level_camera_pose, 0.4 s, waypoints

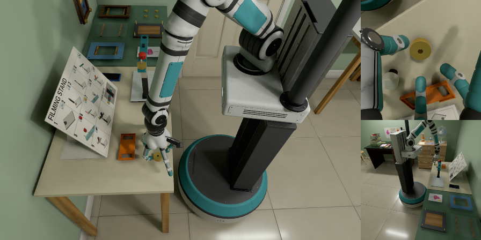R -56 833 493, 0 100 0, -98 0 -18, 61, tips 0 -39 146, 113 -37 129, 23 31 146, -23 31 146, -112 -36 130. Base. Camera 1647, 4 78 62, 100 -5 0
R486708373500600500402500482061t500500500i500500500m500500500r500500500l500500500 B500500500

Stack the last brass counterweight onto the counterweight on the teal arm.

R486715374500600500402500482050t500506500m497496500r504494500l499500499
